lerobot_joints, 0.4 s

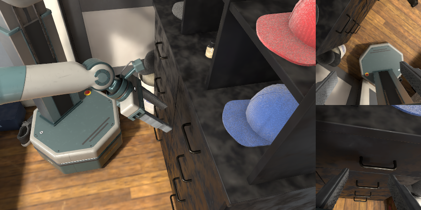R joints 79 41 -99 101 -127 38 -146, 733 -122 946, 54 42 -73, 66 -75 5, 80. L joints 149 32 -112 133 -43 71 -97, 341 121 1268, 0 0 -100, 0 -100 0, 128. Torso joints 781. Camera 964 -531 1564, -34 54 -77, 83 55 2
{"right_j1.pos": 79.1, "right_j2.pos": 41.5, "right_j3.pos": -98.8, "right_j4.pos": 100.5, "right_j5.pos": -127.2, "right_j6.pos": 38.1, "right_j7.pos": -146.3, "right_grip.pos": 63, "left_j1.pos": 149.4, "left_j2.pos": 32.2, "left_j3.pos": -111.8, "left_j4.pos": 133.5, "left_j5.pos": -43.1, "left_j6.pos": 70.8, "left_j7.pos": -97.1, "left_grip.pos": 100, "t1.pos": 780.5}

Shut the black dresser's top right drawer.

{"done": true}
